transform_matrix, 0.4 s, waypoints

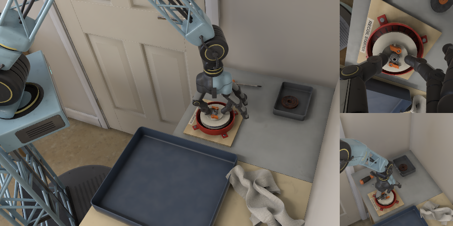R 636 -223 72, 0 0 -100, 87 -49 0, 33, tips 0 -29 176, 30 99 174, 0 27 178, -30 98 174. Base. Camera 276 -908 936, 19 65 -74, 90 -42 -14
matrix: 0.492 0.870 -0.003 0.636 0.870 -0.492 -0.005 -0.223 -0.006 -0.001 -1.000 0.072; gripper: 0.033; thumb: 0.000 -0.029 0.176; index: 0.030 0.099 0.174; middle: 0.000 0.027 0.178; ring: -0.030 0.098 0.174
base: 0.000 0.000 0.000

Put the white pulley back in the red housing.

matrix: 0.492 0.871 0.000 0.636 0.871 -0.492 -0.003 -0.224 -0.003 0.002 -1.000 0.073; gripper: 0.047; thumb: 0.000 -0.036 0.176; index: 0.030 0.125 0.157; middle: 0.000 0.033 0.178; ring: -0.030 0.124 0.157
